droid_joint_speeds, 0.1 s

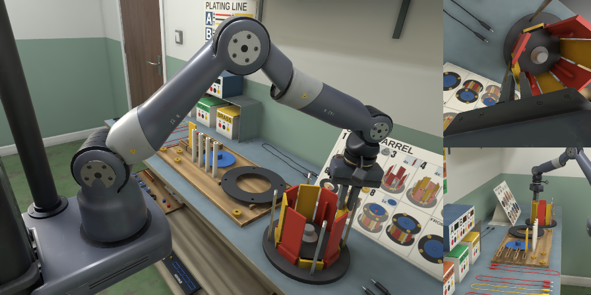R joints 33 53 59 1 67 102, 543 -309 165, 0 1 -100, -71 71 1, 13. Torso joints 569. Base. Camera -73 -557 605, 56 70 -45, 79 -61 4

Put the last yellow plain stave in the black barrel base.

[-0.05, -0.27, -0.04, 0.00, 0.31, 0.01, 0.88, 0.000, 0.000, 0.000, 0.00]
